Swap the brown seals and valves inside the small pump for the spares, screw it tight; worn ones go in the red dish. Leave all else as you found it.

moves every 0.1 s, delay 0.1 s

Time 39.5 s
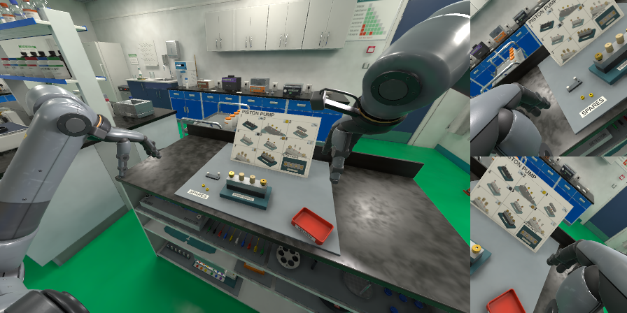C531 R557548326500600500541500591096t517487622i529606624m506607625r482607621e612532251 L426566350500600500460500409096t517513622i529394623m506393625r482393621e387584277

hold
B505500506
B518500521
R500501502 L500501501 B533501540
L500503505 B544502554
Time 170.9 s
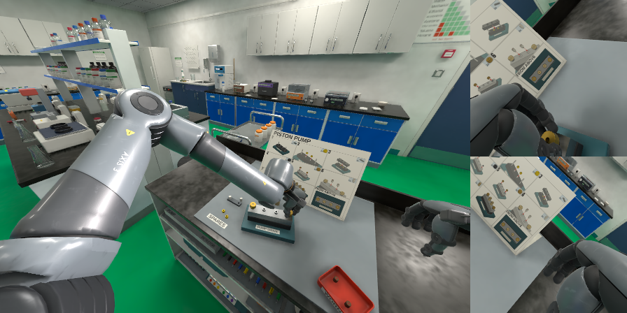C531 R611588305500600500541500591057t517510624i527583625m506584625r484584621e622536196 L551618343492599493420489441014t516470624i525441624m506438625r486457557e455523325

L501499502500447500500
L500499502500446501500
L499499501500445501500e537503495
L499499501500445501500
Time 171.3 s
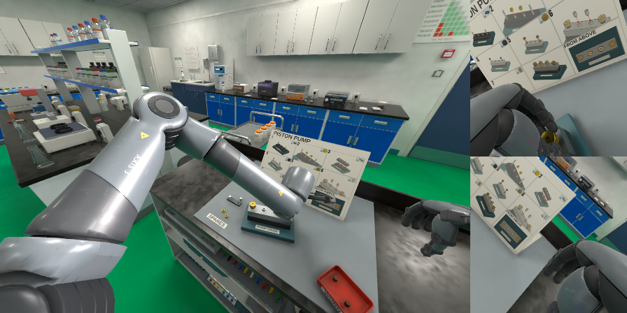C531 R611588305500600500541500591057t517510624i527583625m506584625r484584621e621536196 L551617344500599489483489402014t516469623i525440624m506437625r486457557e464525325

L498499501499445501500e536508493
L498499501499445501500t503481494
L498500500499453501500t501491498i500503499m500505498
L498500499499463500500t499500500i500499500m500499500
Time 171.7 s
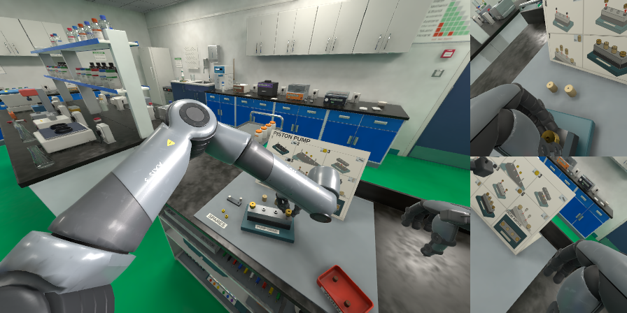C531 R611588305500600500541500591057t517510624i527583625m506584625r484584621e621536196 L550617345507599492560489421014t517469623i525440624m506438625r486457557e479528322

L498500499499478500500t500501500
L499500499t500501499i500498500m500498500
L500500500500498500500t500501500i500498500m500498500
L500499500t500503500i500496500m500496500
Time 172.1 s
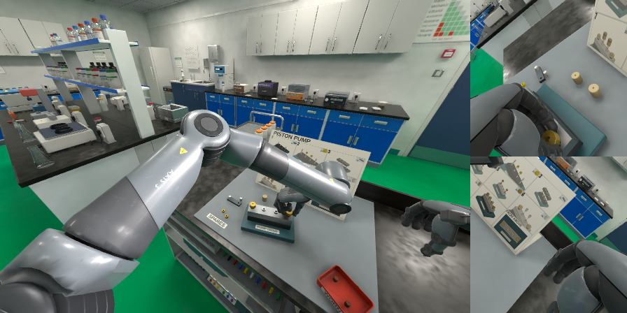C531 R611588305500600500541500591057t517510624i527583625m506584625r484584621e621536196 L550617345510599495584489448019t517472624i525438624m506436625r486457557e484532321

Lt500504500i501494500m500496500r500502504
Lt500503500r500501505
Lr500501505
L500500500500505500500r500501505e500496499
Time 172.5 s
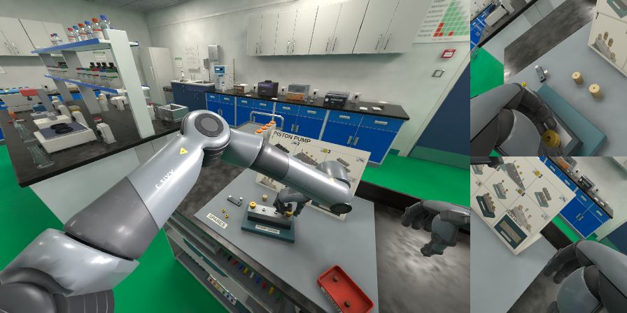C531 R611588305500600500541500591057t517510624i527583625m506584625r484584621e621536196 L550617345510599495585489448027t516475624i525432624m506431625r487458560e484532322

L500500500500518500500r500501504e494491500
L501499500501532500500r500501503
L501497500501543500500r500500502
L501496499501550500500
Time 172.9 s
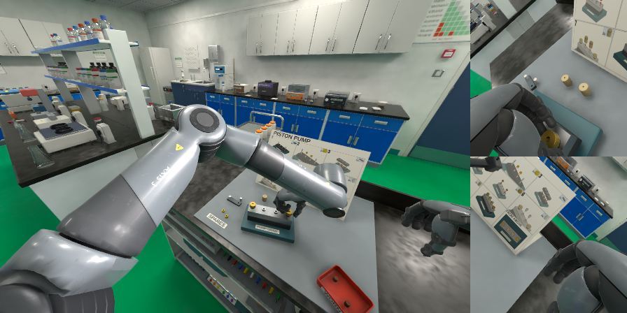C531 R611588305500600500541500591057t517510624i527583625m506584625r484584621e621536196 L550617345508599493568489428028t516476624i525431624m506431625r487460565e480529322

L502496498501553500500r500500501e468488505
L502497498501553500500e467490504
L502498498501553500500
L502499499501553500500e466499504
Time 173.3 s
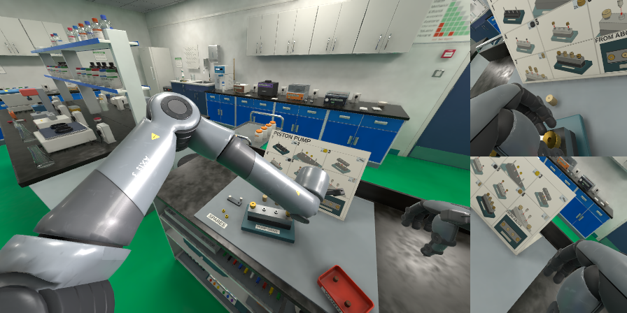C531 R611588305500600500541500591057t517510624i527583625m506584625r484584621e621536196 L551616344500599490497490401028t516476624i525431624m506431625r487460567e467524324

L501500499501554500500
L501499499501551499500e476497500
L500499500500543499500
L501498500500537499500e497491496
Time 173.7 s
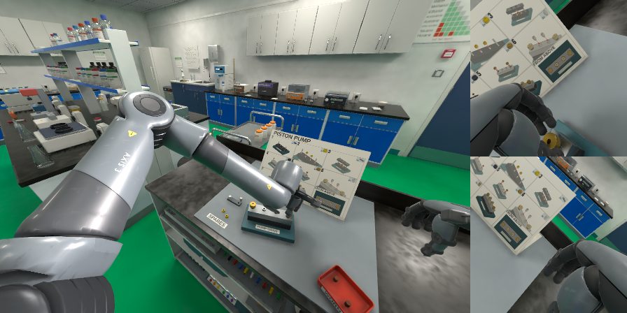C531 R611587305500600500541500591057t517510624i527583625m506584625r484584621e621536196 L552616343492599494427490433028t516476624i526431624m506431625r487460567e455523325

L502498500500534499500
L501498501501531500500
L500500500501531500500e492519508
L498502499501531500500e485538514
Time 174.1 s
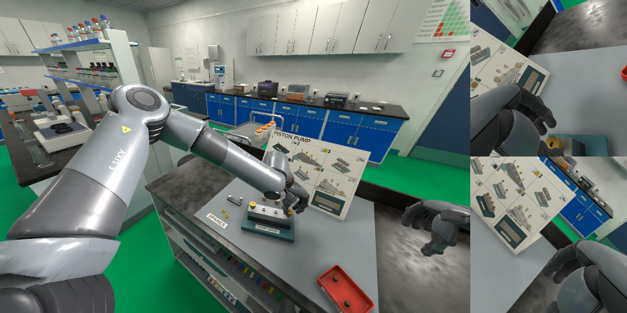C531 R611587305500600500541500591057t517510624i527583625m506584625r484584621e621536196 L552615343490600498403490479028t516476624i526431624m506431625r487460567e454521325

L496502500501534500500e484549514
L496501501500539499500t500499500e491557512
L497502500499543498500e503553508
L497503500499548497500
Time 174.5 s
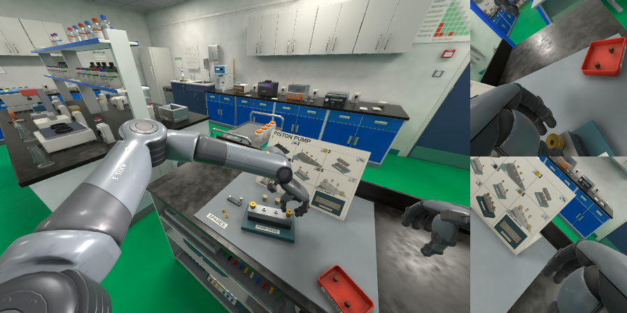C531 R611588305500600500541500591057t517510624i527583625m506584625r484584621e621536196 L552615343492600503405492530028t517476624i526431624m506431625r487460567e449541330

L498502500498552497500t500496500i500502501m500504500
L499502501497554498500t500494500i500503501m500506500e548517497
L500503501497552499500i500504500m500506500
L501501500499543499500t500501500i499507500m500506500
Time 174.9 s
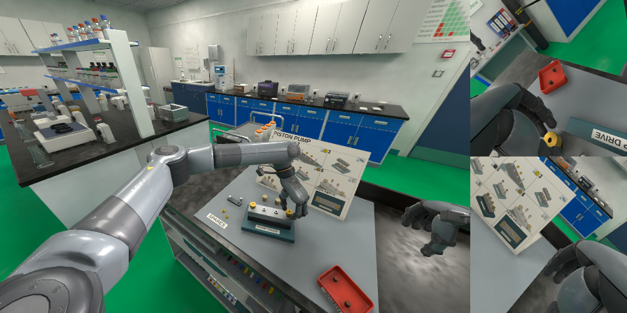C531 R611588305500600500541500591057t517510624i527583625m506584625r484584621e621536196 L550616344500600502452498588023t517473624i525433625m506434625r487460567e462555331

L501500499501532500500m500506500
L500499499501517501500i499506500m500506500
L500499500i499507499m500500499
Li499507499
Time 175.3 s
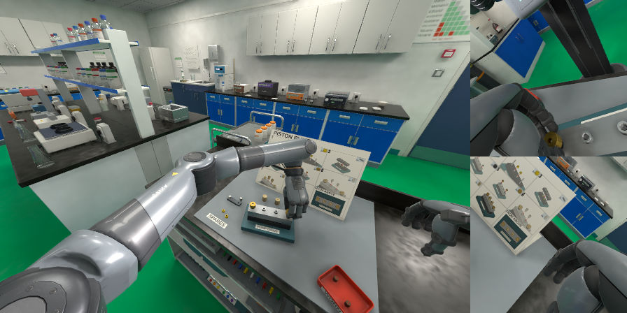C531 R611588305500600500541500591057t517510624i527583625m506584625r484584621e621536196 L550616344501600499498501600019t517475624i525440625m506441626r487460567e476557327

Lt500493499i500503499m500504499
L500499501501497500500t501487497i500505498m500508498r500500497
L500499502501484500500t501488497m500507498e485495506
L500499502500470500500t501487497i499506498m500507497r500500497
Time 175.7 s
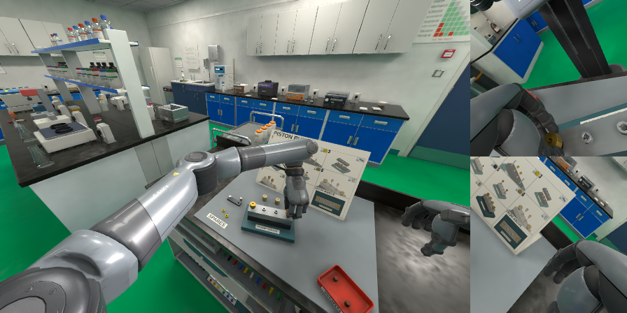C531 R611587305500600500541500591057t517510624i527583625m506584625r484584621e621536196 L550616344501600500497500600016t517474624i525441625m506441625r487460566e476557327

L499499502500458500500t500486497i499508498m500508497r500500497
L500499502500449500500t501485496i499509497m500509496r500500497e445491508
L500499502500446500500t501484495i499510496m500510495r500500497
L500499502500447499500t501482495i499511496m500511495r500500497e453480499
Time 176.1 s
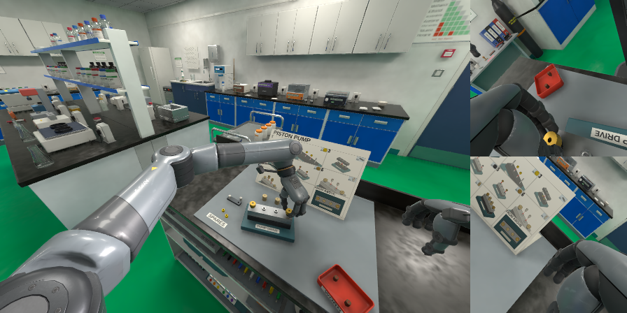C531 R611587305500600500541500591057t517510624i527583625m506584625r484584621e621536196 L551616343500600501442499581015t517473624i525441625m506441625r487460562e459554331

L500499502500454499500t501481495i499511496m500512495e466470496
L500499502500460499500r500499497
L500498502500464499500
L500498502500467499500
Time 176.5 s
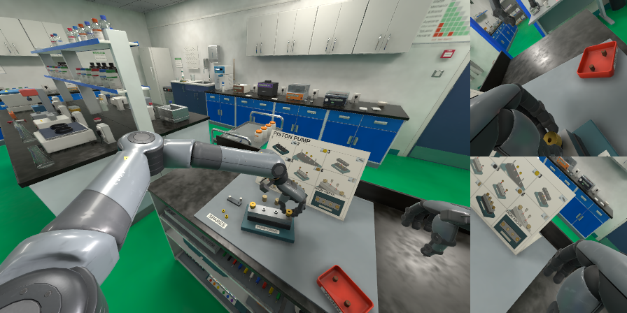C531 R611588305500600500541500591057t517510624i527583625m506584625r484584621e621536196 L551617343499600500403499525015t517472624i525441625m506441625r487459558e445544330

L499499501500468499500m500512494r500499499e492491497
L499500500500469499500
L499501500500465500500
L499501500500459500500
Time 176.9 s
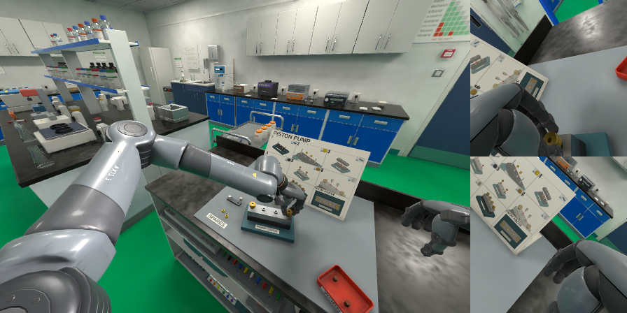C531 R611588305500600500541500591057t517510624i527583625m506584625r484584621e621536196 L551616343500600500403500476015t517472624i525442625m506441625r487458557e441539329

L499501499500453500500
L498502499500449500500
L498502500500447500500e532509504
L498502499500446500500
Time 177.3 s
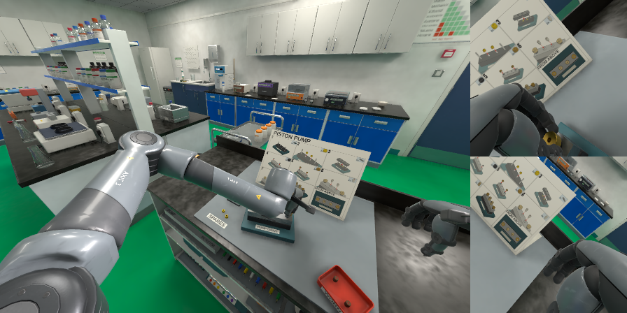C531 R611588305500600500541500591057t517510624i527583625m506584625r484584621e621536196 L552616344500600500440500420015t516472624i525441625m506441625r486458557e446546330

L498502499500445500500
L497502500500446500500t503482494m500513494r500499500e546509496
L497502500499445501500
Re499499500 L497501499499446501500e545500490
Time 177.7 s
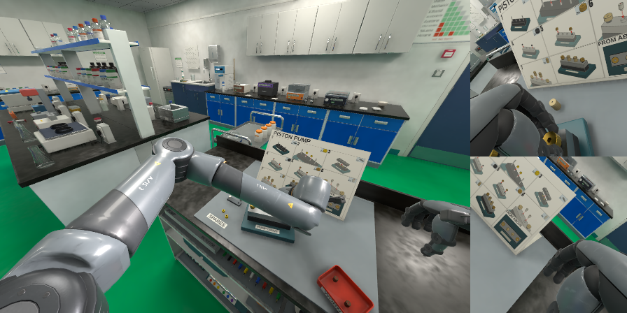C531 R611588305500600500541500591057t517510624i527583625m506584625r484584621e621536196 L551616345502600500507500400015t516472624i525442625m506441625r486458557e464550330

L498499499499450501500e541484487
L499497499500459500500e536476486
L500496499500472500500e525479488
L500496499500486500500e512488493
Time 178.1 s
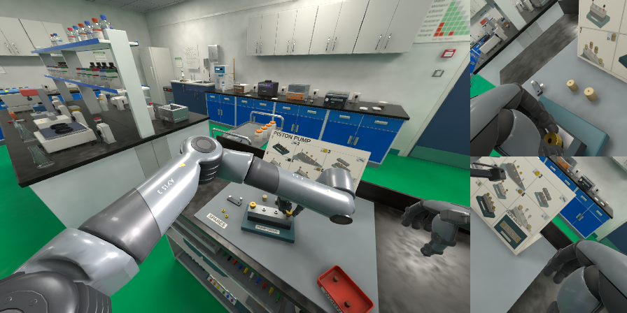C531 R611588305500600500541500591057t517510624i527583625m506584625r484584621e621536196 L550616345501600500579500438015t518473624i524442625m506442624r486457557e481545325

L500498500
Lt500485496i499507497m500509496
Lt500486497i500506498m500508497
L500497500500501500500
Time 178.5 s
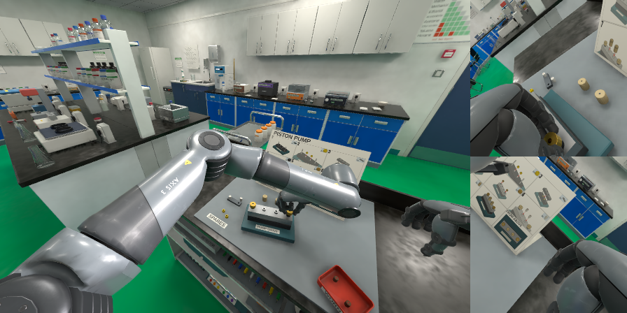C531 R611588305500600500541500591057t517510624i527583625m506584625r484584621e621536196 L550615345500600500586500448015t518474624i524442625m506442624r486457557e485542324

L500490500500502500500e500487498
L502484501500508500500e498480497
L504481505501522500500e490479500
L509486514501535500500e484485503
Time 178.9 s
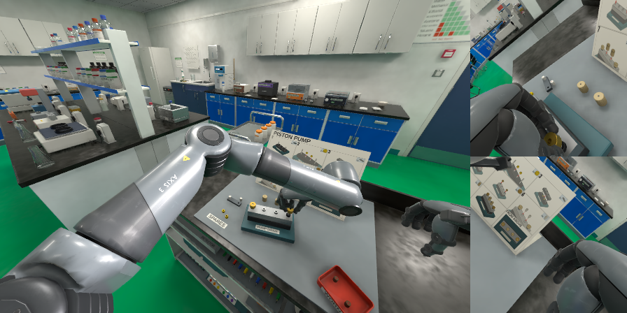C531 R611588305500600500541500591057t517510624i527583625m506584625r484584621e621536196 L550612345500600500583500444015t517474624i524442625m506442625r486457557e484538323

L516498527501545500500t501483495i499507497m500510495e481498507
L522512537500552500500t502481495i499508497e479510510
L524526541501554500500t502480494m500511494e482516510
L523536539502555499500e483519509
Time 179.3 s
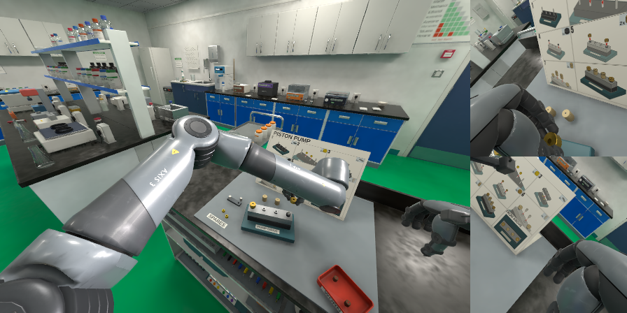C531 R611587305500600500541500591057t517510624i527583625m506584625r484584621e621536196 L558611355500600500533500405015t517474624i524442624m506442625r486457557e477536326

L518543531501556499500e481524509
L512543521501552499500e484527508
Re501503500 L505537512502543499500e487522505
L502529506501532499500e491517503
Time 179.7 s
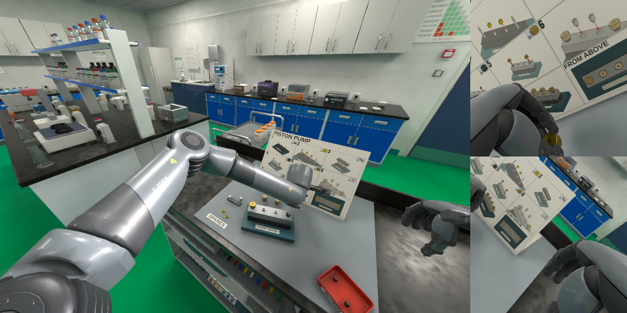C531 R611588305500600500541500591057t517510624i527583625m506584625r484584621e621536196 L566628368499600500454499411015t517473624i524442625m506442625r486457557e470546329

L501519502500518499500e498511501
L501511501t501488497i500505498m500507497
L500506500500501499500t500498500i500501500m500501500
L499502500t500501500i500499500m500499500
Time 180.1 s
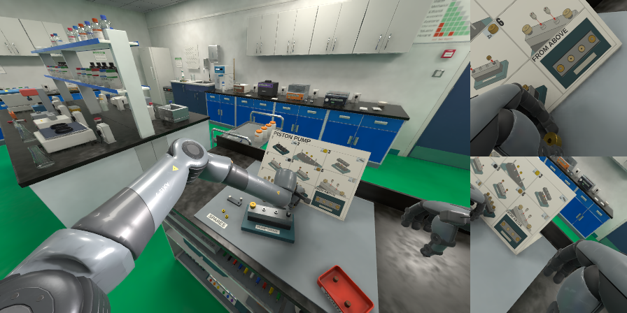C531 R611588305500600500541500591057t517510624i527583625m506584625r484584621e621537196 L567637369500600500429500430015t517473624i524442625m506442625r486457557e469551329

Lt500501500i500498500m500499500
Lt500501500i500498500m500498500
Lt500502500i500497500m500498500
Lt500506499i501490500m500490499r500501503
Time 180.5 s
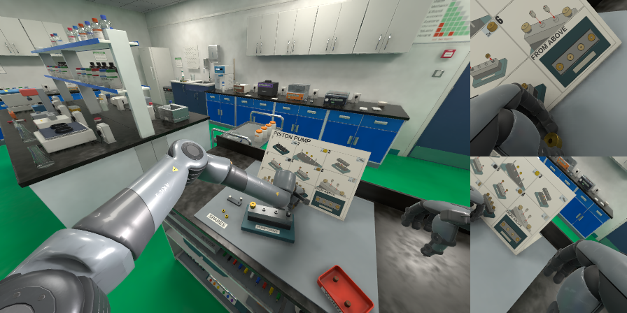C531 R611588305500600500541500591057t517510624i527583625m506584625r484584621e621536196 L567638370501600500429501430019t517476624i525440625m506440625r486457557e469551330

Lt500504499r500502506
L500494500t500501500r500503507
L500486500500501500500t500497500r500502506
L498473499499508502500
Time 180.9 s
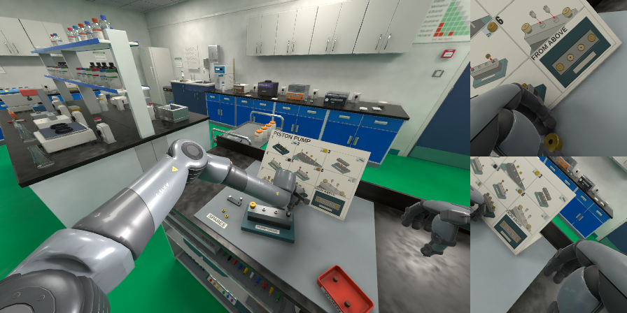C531 R611588305500600500541500591057t517510624i527583625m506584625r484584621e621536196 L567637370501600500429501430033t517480623i526431625m506430624r487459562e469551330

L492461497497519504500r500500502
L485458495497527504500t500499500
L477468492498531505500r500500501
L473476490498533505500
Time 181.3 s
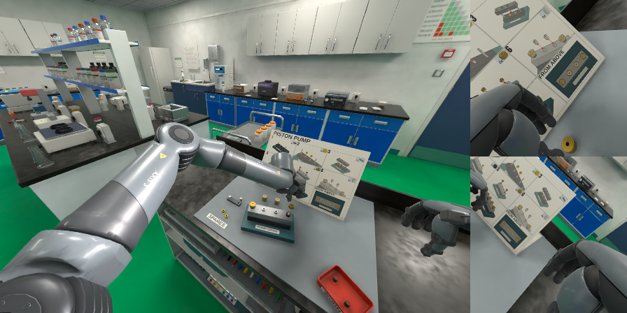C531 R611588305500600500541500591057t517510624i527583625m506584625r484584621e621536196 L564625369496600498416496445031t517477623i526430625m506430624r487460566e464539329

L466479488498538506500e466517504
L456481484499545506500e464523504
L447485483500550506500e468513500
L444489481501553505500e473505498
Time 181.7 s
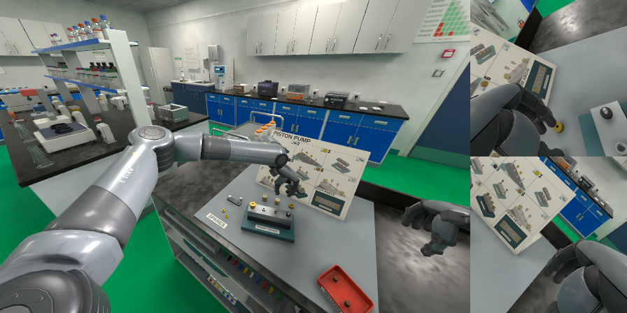C531 R611588305500600500541500591057t517510624i527583625m506584625r484584621e621536196 L551614364488599501401488496030t517477623i526430625m506430624r487460566e450543330

L446494480501554505500e480504498
L453499483501554504500e489504499
L463503487501554503500e497505500
L474506491501554502500e507505502
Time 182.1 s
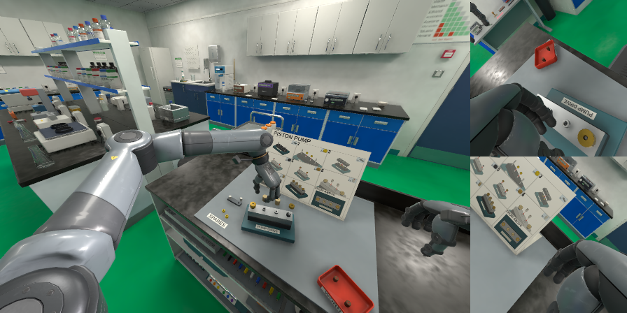C531 R611588305500600500541500591057t517510624i527583625m506584625r484584621e621536196 L526609357489598515435481574030t517477623i526430625m506430624r487460566e440545330

L483507495500553502500e515506503
L492505498500553502500e523503504
L497502501499554502500e526500503
L498501502498554502500
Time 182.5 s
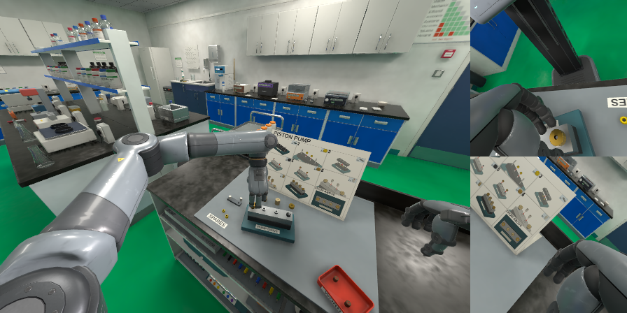C531 R611588305500600500541500591057t517510624i527583625m506584625r484584621e621536196 L518611355503598520509480598030t517477623i526430625m506430624r487460566e445546330

L498501501498551503500e519500501
L499501501498549504500
L500501502498539504500e515491499
L501502501498525504500
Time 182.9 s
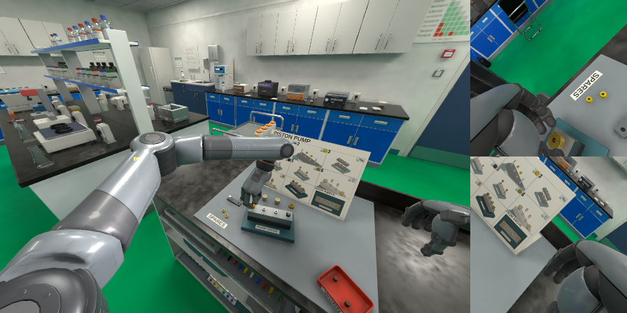C531 R611588305500600500541500591057t517510624i527583625m506584625r484584621e621536196 L518611356512599510576485563030t517477623i526430625m506430624r487460566e453546331

L501501500499512503500
L500501500500504501500
hold
hold
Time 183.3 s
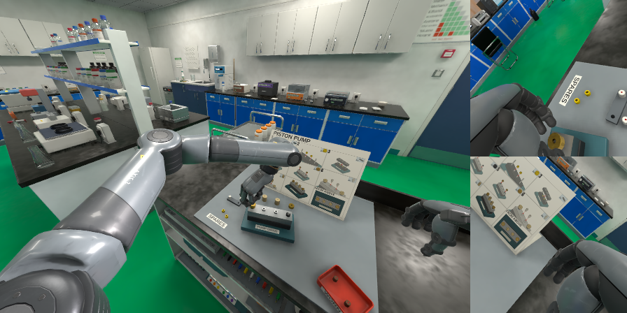C531 R611588305500600500541500591057t517510624i527583625m506584625r484584621e621536196 L518612356510599505590489543030t517477623i526430625m506430624r487460566e456544331

hold
L499501499
L498503497
L498504497
